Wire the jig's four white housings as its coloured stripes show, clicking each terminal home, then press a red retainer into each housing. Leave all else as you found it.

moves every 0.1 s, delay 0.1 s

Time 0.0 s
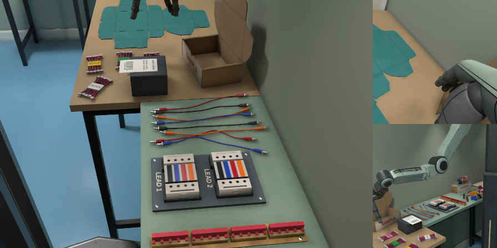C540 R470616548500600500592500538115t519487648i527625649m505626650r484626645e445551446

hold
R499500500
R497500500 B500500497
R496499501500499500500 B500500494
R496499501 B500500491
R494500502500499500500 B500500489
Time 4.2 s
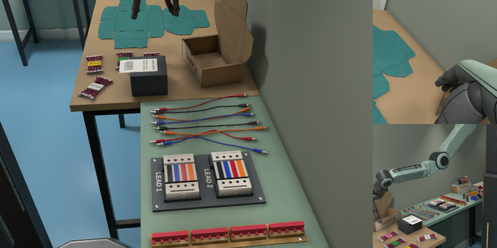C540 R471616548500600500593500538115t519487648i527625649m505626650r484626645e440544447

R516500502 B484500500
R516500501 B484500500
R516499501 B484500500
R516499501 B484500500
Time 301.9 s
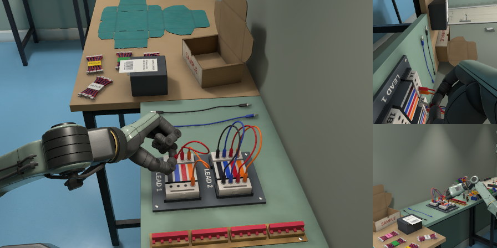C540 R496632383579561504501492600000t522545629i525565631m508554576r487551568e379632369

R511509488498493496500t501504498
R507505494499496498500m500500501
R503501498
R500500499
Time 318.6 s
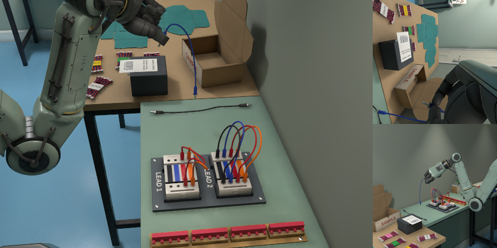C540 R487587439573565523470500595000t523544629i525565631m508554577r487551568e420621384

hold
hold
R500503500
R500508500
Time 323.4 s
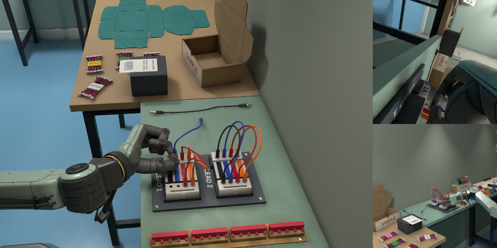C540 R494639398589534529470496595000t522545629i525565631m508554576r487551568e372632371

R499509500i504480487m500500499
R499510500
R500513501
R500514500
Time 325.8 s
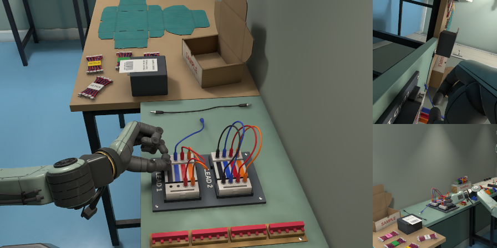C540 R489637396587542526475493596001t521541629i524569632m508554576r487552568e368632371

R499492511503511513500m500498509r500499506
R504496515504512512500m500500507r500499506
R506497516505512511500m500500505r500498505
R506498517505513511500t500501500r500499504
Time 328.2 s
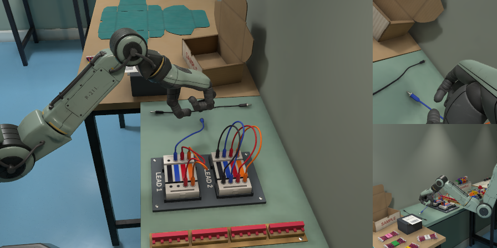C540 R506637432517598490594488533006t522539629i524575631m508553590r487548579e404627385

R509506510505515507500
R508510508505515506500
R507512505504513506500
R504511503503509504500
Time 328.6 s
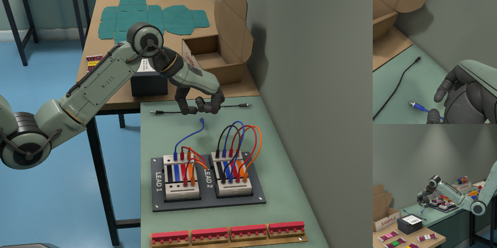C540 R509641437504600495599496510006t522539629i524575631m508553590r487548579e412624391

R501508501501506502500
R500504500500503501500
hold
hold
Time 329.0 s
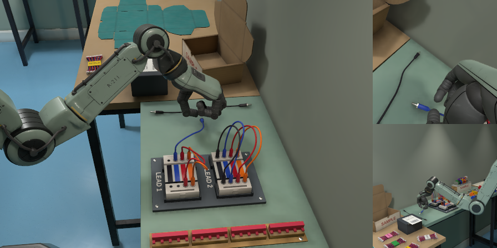C540 R510644437500600496600500502006t522539629i524575631m508553590r487548579e414623392

R500505504
R501509509
R501511510501499500500
R501510509
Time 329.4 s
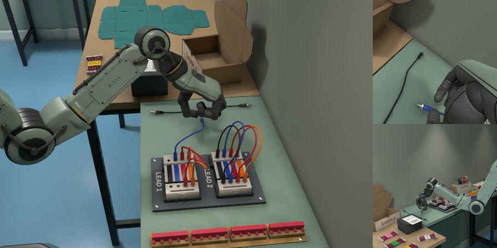C540 R510647440500600496600500502006t522539629i524575631m508553590r487548579e414622393

R500509503
R501507498
R500506497
R500504498
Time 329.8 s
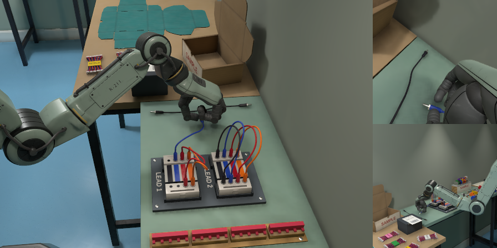C540 R510651441500600497600500503006t522539629i524575631m508553590r487548579e413623393

hold
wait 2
Rt500503500i501496500
Rt500504500i501495500
Ri501495500
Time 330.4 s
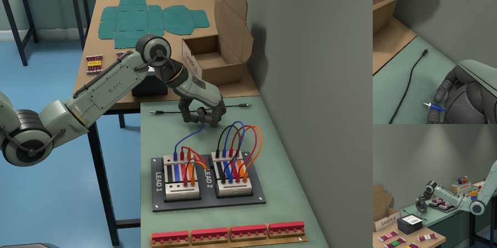C540 R510651440500600497600500503005t522539629i524574631m508553590r487548579e413623392

Rt500503500i501494500
Rt500503500i501495500
Rt500503500i500495500
Rt500504500i500495500
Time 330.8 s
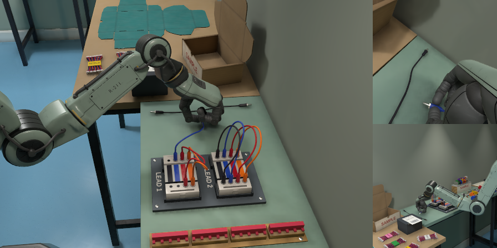C540 R510651440500600497600500503000t522543629i525567631m508553590r487548579e413623392

Rt500500499i500499499
Rt500502497i500497497m500500498r500500498
Rt501504497i501496497m500499496r500500496
hold
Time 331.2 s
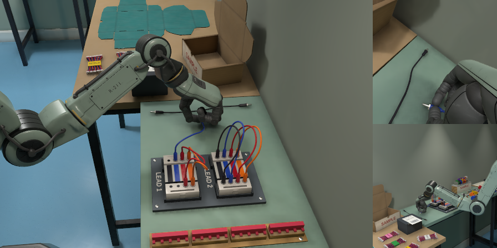C540 R510651440500600497600500503000t522544629i525565631m508553589r487548579e413623392

Rm500500496r500500496
Rt500503499i500497499m500500496r500500497
Rt500502499i500498499m500500496r500500497
Rm500500496r500501498
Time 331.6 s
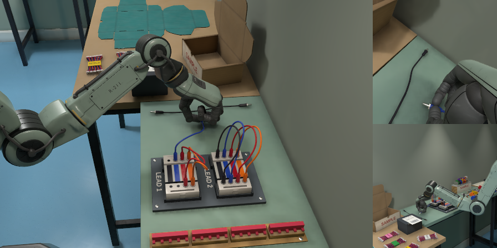C540 R510651440500600497600500503000t522544629i525565631m508553584r487548574e413623392

Rm500500498
hold
hold
R500497500
R500494500
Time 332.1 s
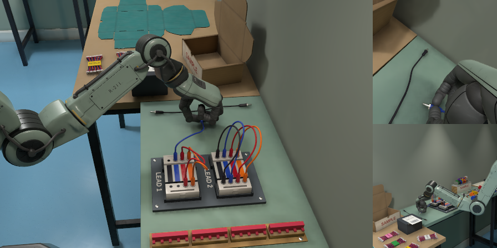C540 R510651440500600497600500503000t522544629i525565631m508552581r487549572e413623392

R500490500
R500488500
R500486500
R500486500
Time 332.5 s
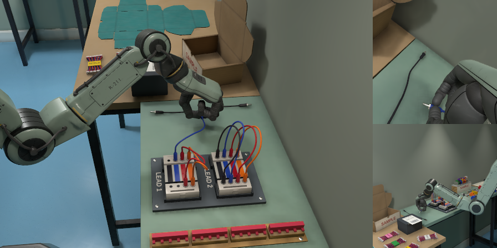C540 R510647440500600497600500503000t522544629i525565631m508552581r487549572e414622393

R500490500
R500494500
hold
R500499500
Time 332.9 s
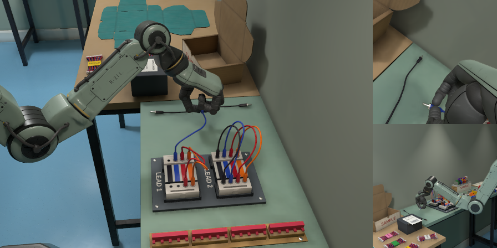C540 R510643440500600497600500503000t522544629i525565631m508552581r487549572e415622394

hold
hold
R500494500497497499500t500503499i501497498m500500501
R499489500493493498500i501496498m500501499r500501499
R499485501491490497500t500504498m500501498r500501498
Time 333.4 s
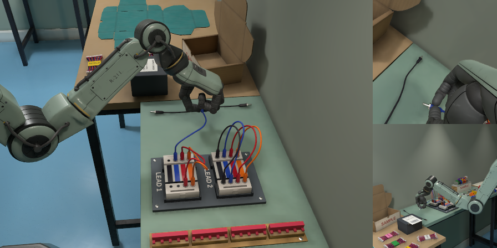C540 R510642440501600495600499505000t522544629i525565631m508552581r487549572e415621394

R499484501491488496500m500501497
R498483499491486496500r500501498
R497484497491486495500m500500498
R497485497491486494500
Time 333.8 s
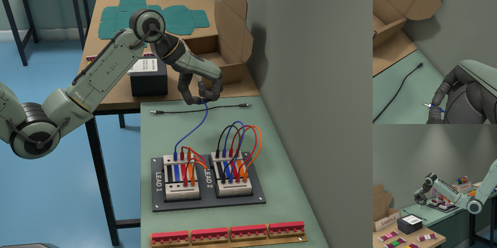C540 R510633440510598481596495526000t522544629i525565631m508554578r487551570e415621395

R497487496492485494500
R496488494493485495500
R494490491493485495500i501495497r500500499
R491491486494485494500
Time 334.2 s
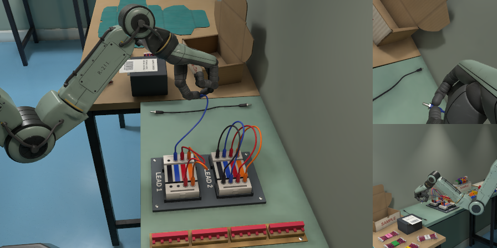C540 R509627437524593473587491548000t522544629i525565631m508553577r487551569e411623392

R487493481494485493500t501505498m500500499
R483495476495484494500t501506498i501494497
R480497471495484494500t501505498i501495497r500501499
R476500467495485494500t501506498i501494497
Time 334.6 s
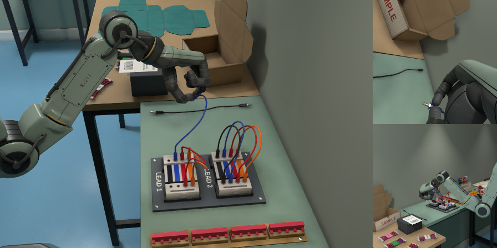C540 R504625429538588473574488566000t522544629i525565631m508553577r487551568e404627386

R473502464496486495500t501507497i501493496m500501499
R474503462496485495500t501508496i501492495
R476504461496485494500i501491495
R480505462495485494500t501509496
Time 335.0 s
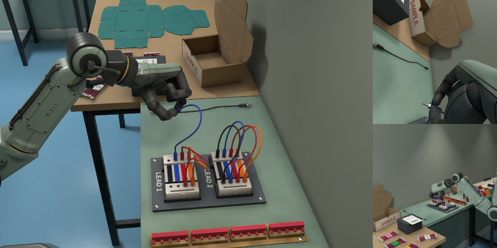C540 R494624414553582478555487583000t522544629i525565631m508554576r487552567e388631373

R486506464495485494500
R492508466495486493500
R497509468495486492500
R502509471495485492500
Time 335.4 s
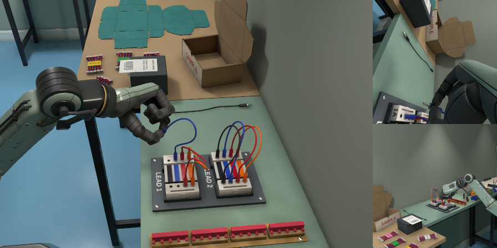C540 R487627398565575487532488594000t522545629i525565631m508554576r487552567e372632369

R506510473495485492500t501507496i502492495
R510511474496486492500t501506497i502493496
R512512474496486492500t500505497i501494496
R513513478497487492500t500504498
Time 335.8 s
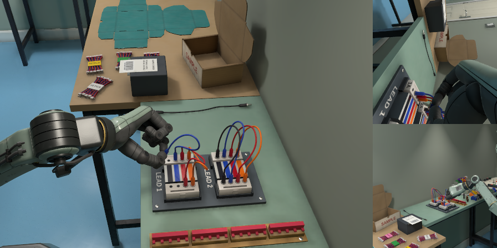C540 R490630386576565499509491599000t522545629i525565631m508554576r487552567e372632370

R513512482498489493500i500495497
R510508488498493496500
R506504494499497498500m500499501
R503502498r500499501
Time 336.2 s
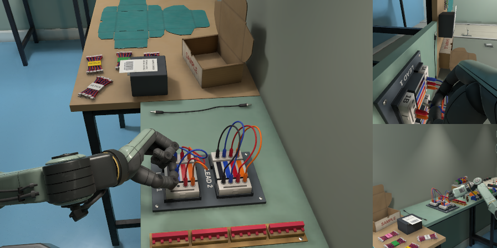C540 R496635378582556511491494599000t522544629i525565631m508554576r487552567e379632369

hold
hold
hold
hold
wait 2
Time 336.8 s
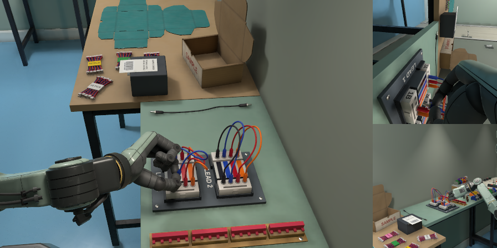C540 R496635378582556511490495599000t522544629i525565631m509553576r487551568e380632368

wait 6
R500502500500500496500
R501504500500500491500
R501504500501500490500
R500504500501501491500
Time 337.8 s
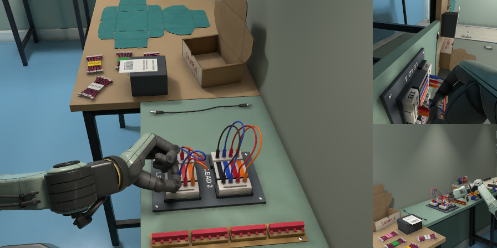C540 R497636378586551511490495599000t522544629i525565631m509553576r487551568e377632369

R500505499500501494500
R500505500
R500505500
R500505500
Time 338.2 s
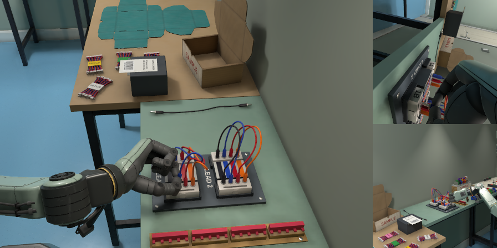C540 R497638378590543511490495599000t522544629i525565631m509553576r487551568e373632371

R499504500
R497503501
R498503500
R499502500
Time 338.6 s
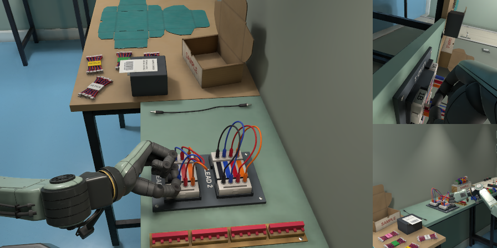C540 R497639378590542511490495599000t522544629i525565631m509553576r487551568e372632371

Rt501506497i501494496
Rt501507497i501493495r500501499
Rt502509496i502490494
R500503500t502515492i503485490m500500501r500500501
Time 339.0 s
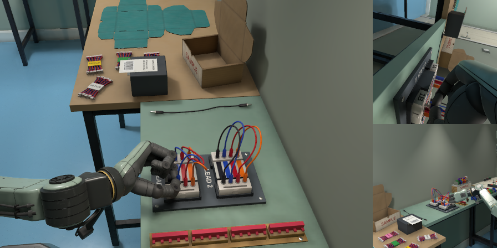C540 R496640378590542511490496599000t522544629i525565631m509553576r487551568e372632371

R500505500t503520489i504481487r500499501
R500508500m500501500
R499509500i504480486r500500499
R499511500m500500499
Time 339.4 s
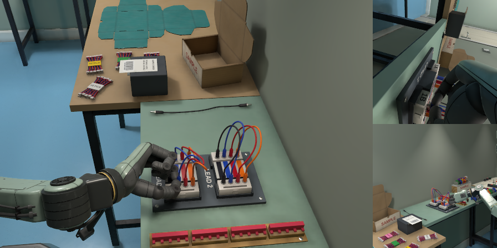C540 R497641378590542511490495599000t522545629i525565631m508554577r487551569e372632371

R499511501m500500499
R500513501
R500516501t504520488
R500518501
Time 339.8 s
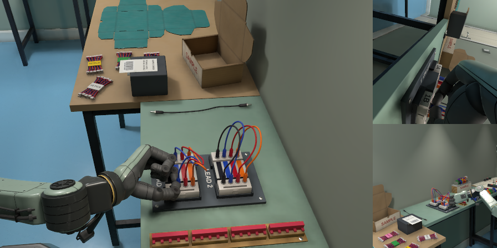C540 R496642378591541511490495599000t521545629i525565631m509554576r487551568e372632372

R500519501
R500515501
R500511501
R500508501
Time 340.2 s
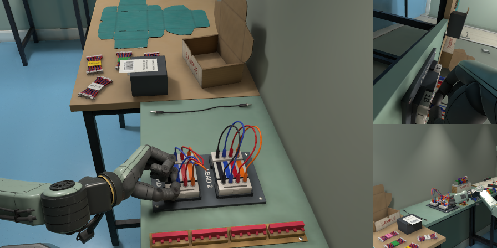C540 R496642378590541511490495599000t521545629i525565631m509554576r487551568e372632371

R500505501
hold
R500504501
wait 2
R500503501t502511494i502489494
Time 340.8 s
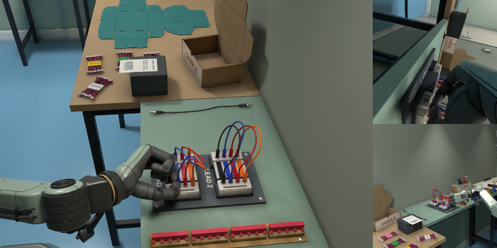C540 R496642378590542511490495599000t521545629i525565631m509554576r487551568e372632371

R500501501t499500500i500499500
Rt500499500i500501500
R499500501t500499500
R494496500500500501500t500499500i500502500
R489490499500499503500t500499500i500502500
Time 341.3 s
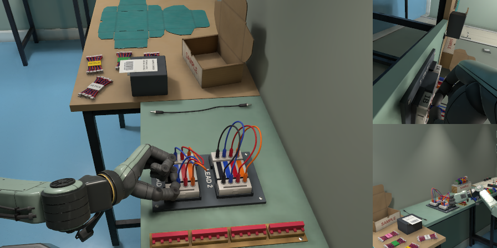C540 R496642378590543511490495599000t521544629i525566631m509554576r487551568e372632372

R484483501499499508500t500495500i499505500m500500501r500500501
R481480506499499513500t501493500i499508500m500499506r500498506
R485486517499499517500t501495499i499507499m500498509r500499506
R491495527499499518500i500504499m500498509r500499506
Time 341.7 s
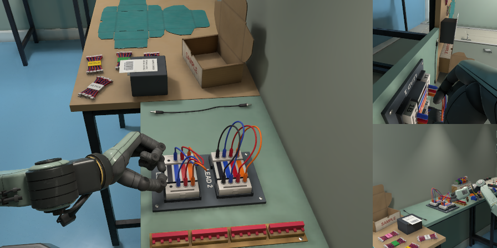C540 R488635380582556511490495599005t522538629i524572631m509553579r487550571e372632372

R495501533499499518500m499500507r500499506
R496505535499498518500t500501500m499500505r500499505
R498506535499498518500r500499504
R499506535499498519500m500500502
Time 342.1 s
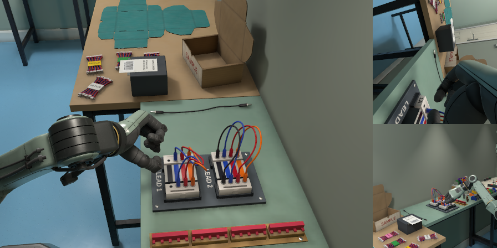C540 R485637394564576511490495599006t522538628i524575630m508552588r487549578e379632369

R500505535499498519500
R502505534499499518500
R504505533499499518500
R505504532499499518500
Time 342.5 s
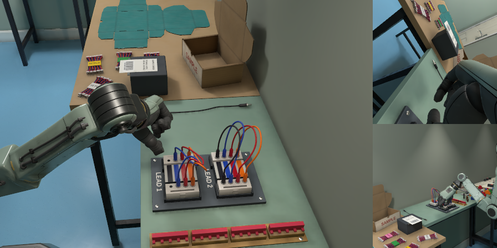C540 R484640410539591509490495599006t522538628i524575630m508552589r487548579e393631370

R506503532499500518500
R506503534498500518500
R505502535498500517500
R505500535498500517500
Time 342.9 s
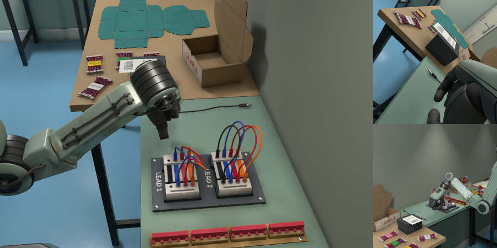C540 R486642427509599505491496600006t522538628i524575630m508552589r487548579e414625377

R504499536498500518500
R504500537498500517500
R503502536498500517500
R502504533498501517500
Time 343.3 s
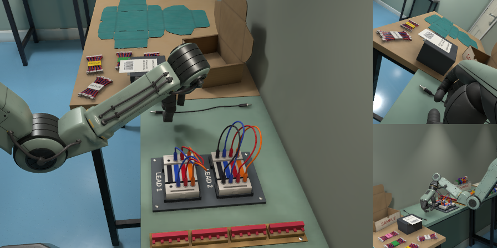C540 R486642441485599501492498600006t522538628i524575630m508552589r487548579e425619384

R501510527498501516500
R500514520498500514500
R500512511499500510500
R499508504500501505500
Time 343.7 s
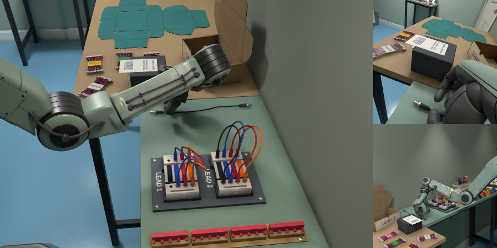C540 R485647452461592497492500600006t522538628i524575630m508552589r487548579e435611392

R499505500500501502500
hold
hold
hold
R499500500
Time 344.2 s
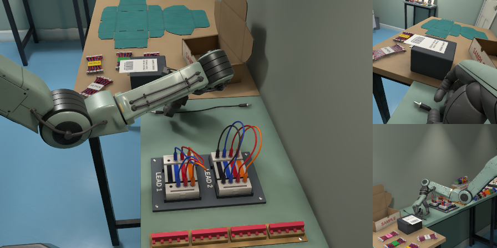C540 R485648452458591497493500600006t522538628i524575630m508552589r487548579e436610392

R497501500
R495502501
R495502501500501500500
R495502500
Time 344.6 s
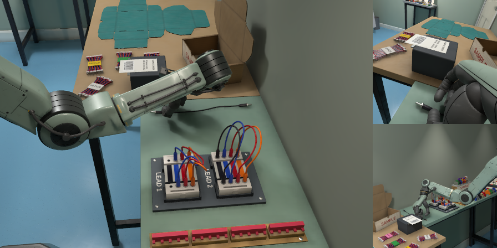C540 R483649452458591497493500600006t522538628i524575630m508552589r487548579e435611392

R495502500
R495502501501501499500
R494502501
R494502500
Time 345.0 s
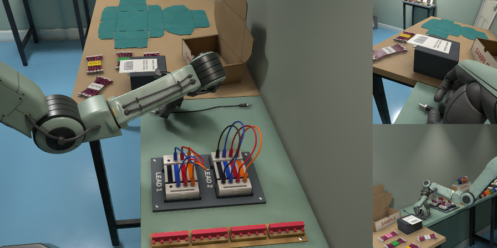C540 R481650453459591498495500600006t522538628i524575630m508552589r487548579e433613392

R497503500
R499505500
R499506500
R499506500
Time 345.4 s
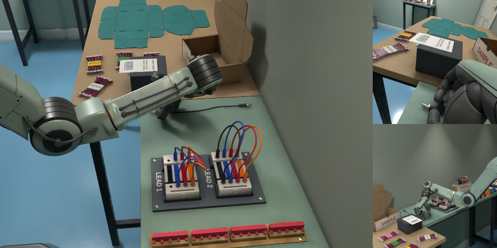C540 R480652453459591498495500600006t522538628i524575630m508552589r487548579e431614391

R500505500
R500504500
R500503500
R500503500
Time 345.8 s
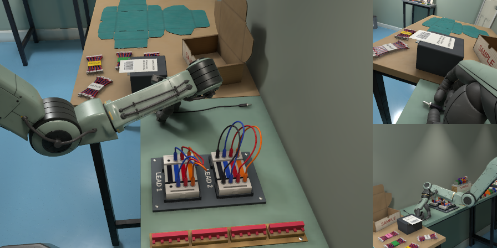C540 R480654453459591498495500600006t522539628i524575630m508552589r487548579e431614391

R500504500
R500500500t500498501
Rt499501500i500498499m500500499
Rt500503499i500496499m500500496r500500497
